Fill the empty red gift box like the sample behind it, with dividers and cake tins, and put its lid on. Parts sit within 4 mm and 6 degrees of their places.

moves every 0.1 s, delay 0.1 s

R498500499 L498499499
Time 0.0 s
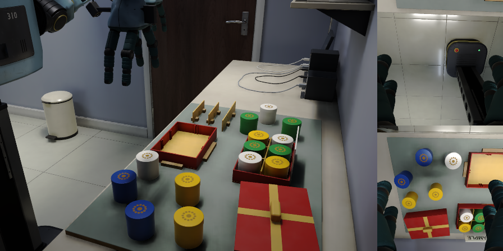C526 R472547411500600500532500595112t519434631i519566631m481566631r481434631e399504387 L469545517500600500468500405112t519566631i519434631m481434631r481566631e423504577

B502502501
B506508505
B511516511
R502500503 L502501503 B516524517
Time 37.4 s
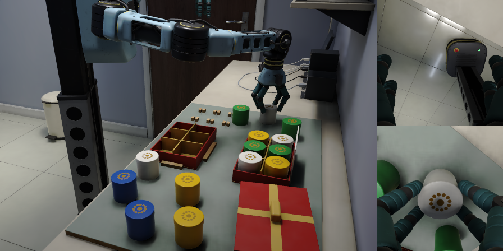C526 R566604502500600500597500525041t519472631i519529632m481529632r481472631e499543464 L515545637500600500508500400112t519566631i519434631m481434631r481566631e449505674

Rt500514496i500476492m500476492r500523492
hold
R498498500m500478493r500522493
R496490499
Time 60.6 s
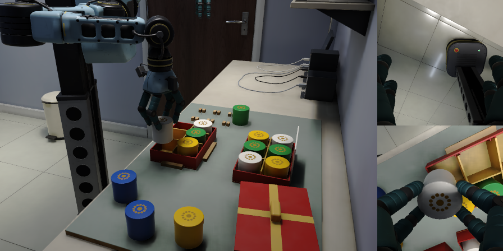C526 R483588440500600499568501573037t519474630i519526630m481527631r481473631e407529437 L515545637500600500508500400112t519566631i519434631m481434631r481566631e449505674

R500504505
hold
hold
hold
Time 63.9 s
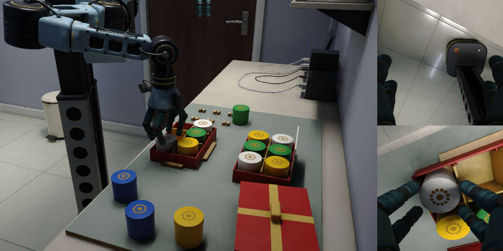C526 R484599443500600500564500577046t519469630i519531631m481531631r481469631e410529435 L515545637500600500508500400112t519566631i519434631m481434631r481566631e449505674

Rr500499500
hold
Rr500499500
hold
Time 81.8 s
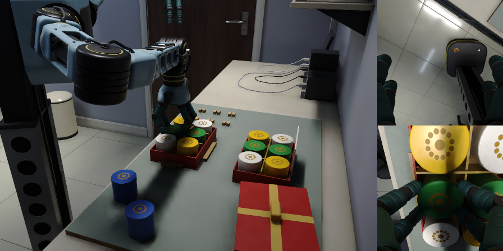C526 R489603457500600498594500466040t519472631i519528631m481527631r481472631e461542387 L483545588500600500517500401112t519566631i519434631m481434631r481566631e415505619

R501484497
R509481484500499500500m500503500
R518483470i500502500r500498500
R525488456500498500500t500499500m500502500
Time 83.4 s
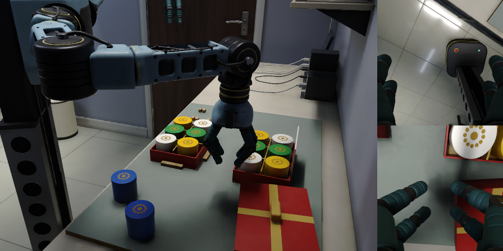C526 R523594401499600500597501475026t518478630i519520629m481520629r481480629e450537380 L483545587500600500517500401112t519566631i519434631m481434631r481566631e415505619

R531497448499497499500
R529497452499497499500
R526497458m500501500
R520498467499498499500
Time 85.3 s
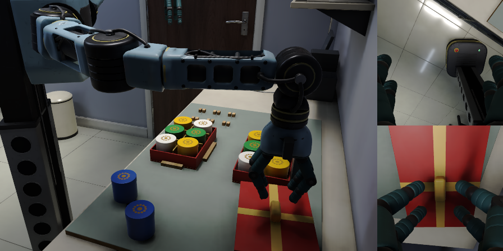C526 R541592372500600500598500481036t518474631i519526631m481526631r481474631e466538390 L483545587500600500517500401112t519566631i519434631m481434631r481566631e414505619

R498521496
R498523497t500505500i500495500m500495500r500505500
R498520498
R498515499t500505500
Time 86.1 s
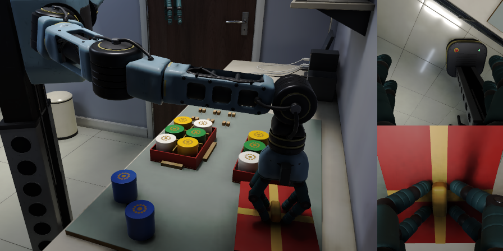C526 R541603371500600500598500481020t518482631i519519631m481518631r481481631e467541391 L483545587500600500517500401112t519566631i519434631m481434631r481566631e414505619

Rt500505500i500496500m500495500r500504500
Rt500501500i500496500m500498500r500504500
Ri500501500m500501500r500504500
R498498501t500506498i500493497m500492497r500506498
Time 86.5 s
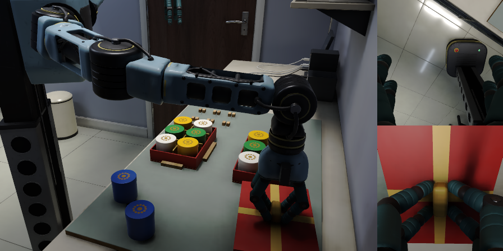C526 R541603371500600500598500481016t518485632i519516631m481516631r481484631e467541391 L483545587500600500517500401112t519566631i519434631m481434631r481566631e414505619

R497490502t500515494i500480491m500479491r500519492
R496479506t500522489i500468483m500467482r500529484
R492466515500501500500t500523488i500466481m500466480r500532481
R486457524
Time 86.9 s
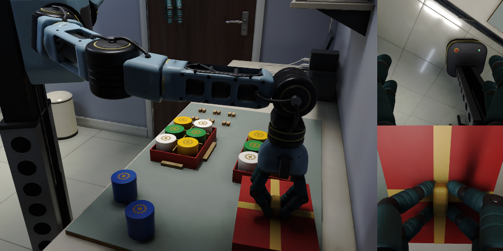C526 R540599372500600500598500480012t518487631i519515631m481514631r481486631e466540390 L483545587500600500517500401112t519566631i519434631m481434631r481566631e414505619

R482452532500502500500
R479452537500502500500e481485486 Le501501500
R477460542500503500500
R474472547501503501500
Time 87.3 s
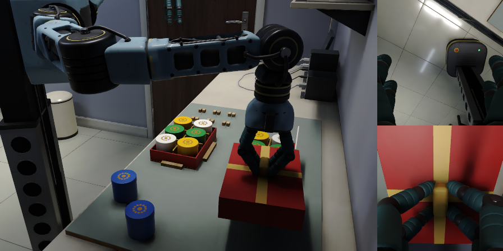C526 R534583383500600499598499478012t518487631i519515631m481514631r481486631e459536384 L483545587500600500517500401112t519566631i519434631m481434631r481566631e415505619

R472486552501503501500
R470497555
R469504557501502501500
R469506558501502501500
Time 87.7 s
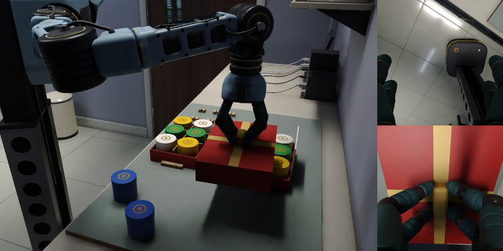C526 R525578401500600499597499475012t518487631i519515631m481514631r481486630e452534381 L483545587500600500517500401112t519566631i519434631m481434631r481566631e415505619

R469506558501503501500
R469506558
R469506558502502500500
R469507558502502500500
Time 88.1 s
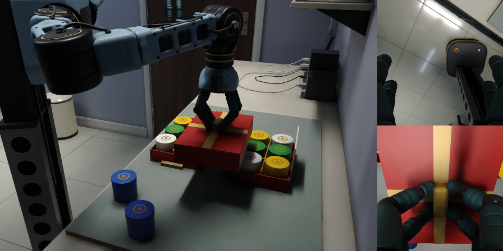C526 R514581421500600499596499472012t518487631i519515631m481514631r481486630e451535380 L483545588500600500517500401112t519566631i519434631m481434631r481566631e415505619

R468507558502503501500e515501507
R469507558501503501500e520500511
R471506554
R474506548501502500500
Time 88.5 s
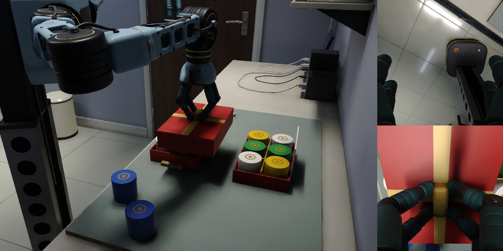C526 R504583441500600499595500469012t518487631i519515631m481514631r481486630e455535382 L483545588500600500517500401112t519566631i519434631m481434631r481566631e415505619

R479506537
R485507527
R491505515
hold
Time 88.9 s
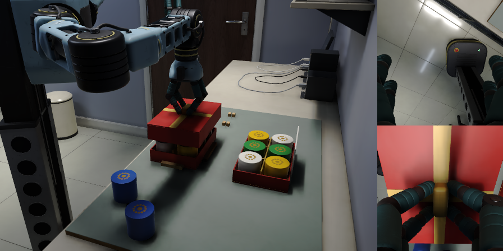C526 R498585453500600499595499468012t518487631i519515631m481514631r481486630e461536386 L483545588500600500517500401112t519566631i519434631m481434631r481566631e415505619

hold
hold
hold
R498503499
R498508499
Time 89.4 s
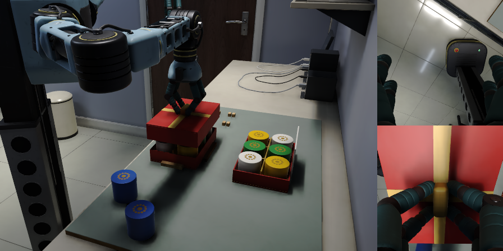C526 R497586455500600500595500468012t518487631i519515631m481514631r481486630e462537387 L483545588500600500517500401112t519566631i519434631m481434631r481566631e415505619

R498514499
R498517499
R499516499500499500500
R499514500
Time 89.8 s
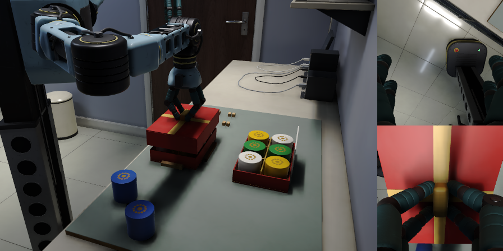C526 R496591454500600500595500468012t518487631i519515631m481514631r481486630e462538386 L483545588500600500517500401112t519566631i519434631m481434631r481566631e415505619

R499510500
R499509500
R499509500
R499509499
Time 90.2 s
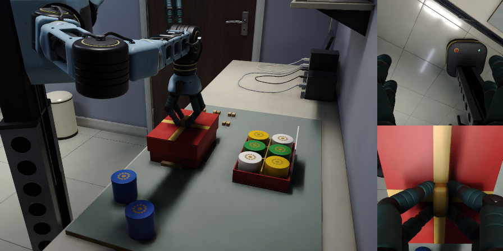C526 R497595455500600500595500469012t518487631i519515631m481514631r481486630e462539386 L483545588500600500517500401112t519566631i519434631m481434631r481566631e415505619

R499508499
R499507499
hold
hold
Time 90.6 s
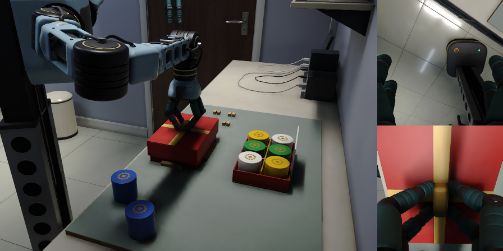C526 R497599454500600500595500469012t518487631i519515631m481514631r481486630e461540386 L483545588500600500517500401112t519566631i519434631m481434631r481566631e415505619

hold
Rt500516493i500474487m500474487r500525487
R499498500t500506498i500491497m500491497r500509497
Rt500499500i500501500m500501500r500499500
R499496500t500497500i500503500m500503500r500497500
R499489500t500495500i500505500m500505500r500495500
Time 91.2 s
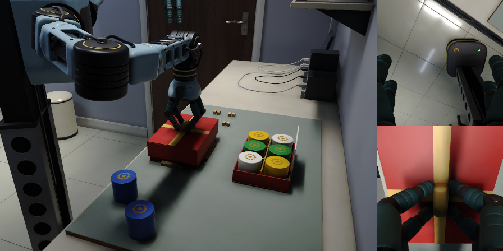C526 R497598454500600500595500469014t518486631i519516631m481515631r481485631e461540386 L483545588500600500517500401112t519566631i519434631m481434631r481566631e415505619

R499480500t500492500i500507500m500506500r500493500
R499465500i500505500r500495500
R499453500t500496500i500502500
R499451500
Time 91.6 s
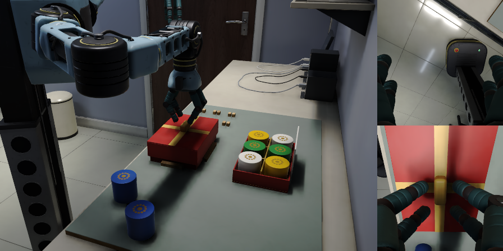C526 R497590454500600500595500469029t518478631i519523631m481521631r481479631e461539386 L483545588500600500517500401112t519566631i519434631m481434631r481566631e415505619

R499458500
R499473500
hold
hold
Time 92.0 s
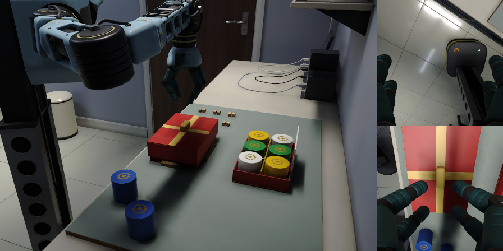C526 R497577455500600500595500469029t518478631i519522631m481522631r481478631e463535387 L483545588500600500517500401112t519566631i519434631m481434631r481566631e415505619

hold
hold
hold
hold
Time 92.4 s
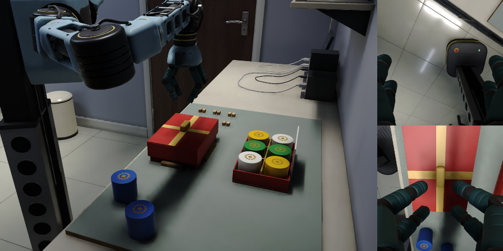C526 R497576455500600500595500469029t518478631i519522631m481522631r481478631e463535387 L483545588500600500517500401112t519566631i519434631m481434631r481566631e415505619

R499500499
hold
hold
hold
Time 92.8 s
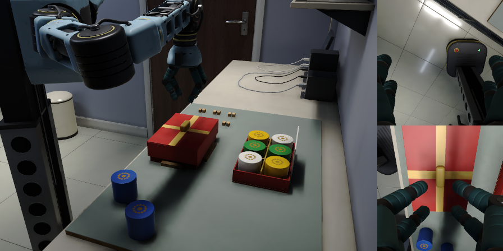C526 R497576454500600500595500469029t518478631i519522631m481522631r481478631e463535387 L483545588500600500517500401112t519566631i519434631m481434631r481566631e415505619

done
